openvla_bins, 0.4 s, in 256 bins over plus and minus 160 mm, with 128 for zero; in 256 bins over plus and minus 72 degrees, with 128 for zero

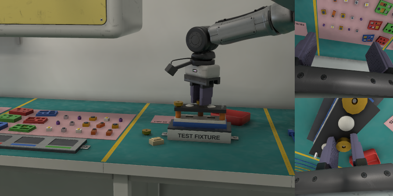R 155 4 1156, 0 97 23, -57 -19 80, 26. L -195 -186 1148, 0 97 22, -98 -4 17, 94. Base. Camera 369, 0 -97 -22

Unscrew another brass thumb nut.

128 128 128 128 39 108 40 128 128 128 128 128 128 255 128 128 128
